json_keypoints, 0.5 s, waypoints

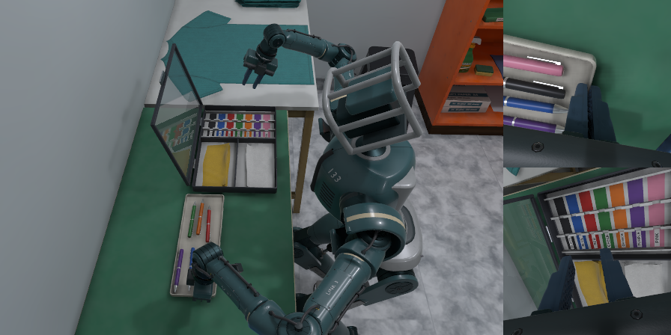R 361 -451 208, 39 -1 -92, -92 -1 -39, 30. L 472 270 24, 16 -1 -99, 0 100 -1, 2. Base. Camera 315 786 1148, 2 -66 -75, -100 -3 0
{"right": {"points": [314.9, -449.2, 318.4, 384.1, -450.3, 217.3, 338.3, -450.8, 198.1]}, "left": {"points": [452.3, 270.6, 142.9, 471.7, 281.0, 24.4, 471.7, 258.6, 24.5]}, "base": [0.0, 0.0, 0.000]}

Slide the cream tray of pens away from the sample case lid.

{"right": {"points": [315.1, -449.1, 318.3, 384.3, -450.2, 217.2, 338.5, -450.7, 198.1]}, "left": {"points": [442.7, 270.1, 142.1, 461.1, 289.3, 23.3, 461.1, 249.0, 23.6]}}
